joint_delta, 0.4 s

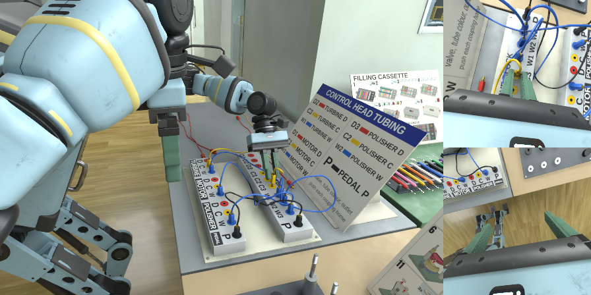R joints 160 85 -97 130 -61 115 -128, 299 -381 311, 0 0 -100, 0 -100 0, 110. L joints 105 -2 -86 52 102 -58 -42, 588 -144 76, 0 -58 -81, -100 0 1, 14. Torso joints 406. Base. Camera 287 -776 525, 21 86 -47, 97 -23 1

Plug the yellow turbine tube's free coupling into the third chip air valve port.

R499500500499499500499500 L486497500491494506490486
